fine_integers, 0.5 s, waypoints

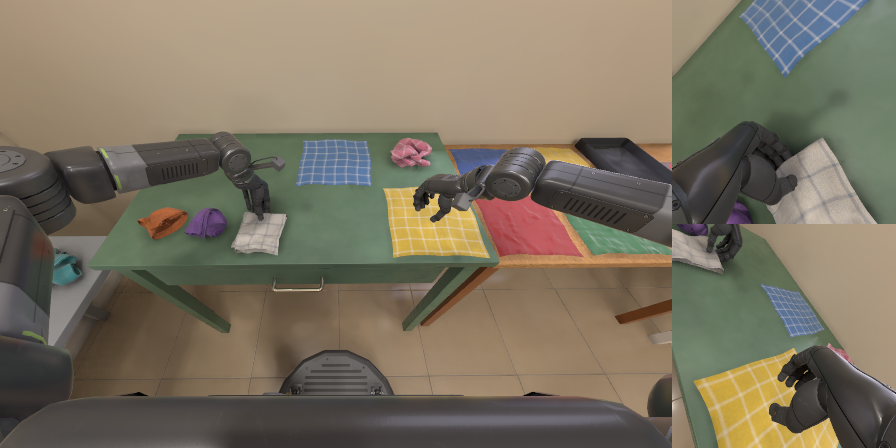R 466 -237 953, 1 1 -100, 82 57 1, 32, tips 15 24 124, 21 70 125, 4 70 126, -13 71 122, -28 72 109. L 517 217 884, -43 0 -90, -90 0 43, 20, tips 15 -30 124, 21 -65 126, 4 -63 126, -13 -63 122, -28 -65 110. Base. Head 0 52. Camera 75 -1 1419, 60 0 -80, 0 -100 0
46634,-23745,95309,14593,27797,134,3163,1490,2358,12433,2108,7022,12543,375,7020,12566,-1254,7086,12157,-2777,7240,10920,51749,21731,88426,19740,-19838,-4442,1962,1519,-2960,12437,2095,-6533,12598,430,-6310,12553,-1278,-6324,12195,-2835,-6482,10953,0,0,0,-8,9066

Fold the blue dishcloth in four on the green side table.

46617,-23740,95316,14593,27801,143,3186,1502,2333,12436,2105,7028,12541,378,7027,12563,-1252,7093,12153,-2772,7259,10920,55312,21721,89441,19757,-19830,-4433,2444,1513,-2742,12440,2098,-6697,12579,410,-6682,12583,-1279,-6690,12189,-2735,-6897,10958,5,24,2,-9,9065
